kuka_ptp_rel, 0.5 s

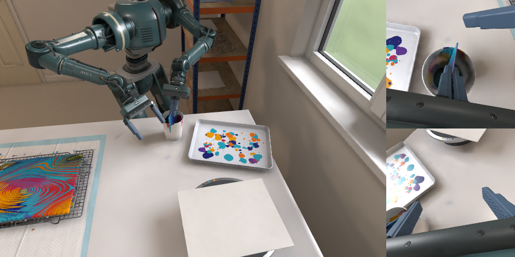R joints 17 95 -32 119 50 -36 -129, 481 -423 1005, 74 -1 -67, -1 -100 0, 110. L joints 78 -12 -90 68 -114 49 18, 461 -277 974, 26 -61 -75, -92 -39 0, 1. Torso joints 428. Camera 1032 -900 1634, -45 60 -66, 80 60 1

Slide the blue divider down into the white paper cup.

L: PTP_REL {A1 -1.26, A2 -0.17, A3 -0.81, A4 -0.75, A5 -0.83, A6 -1.11, A7 -0.16}
L: GRIP(0.0)
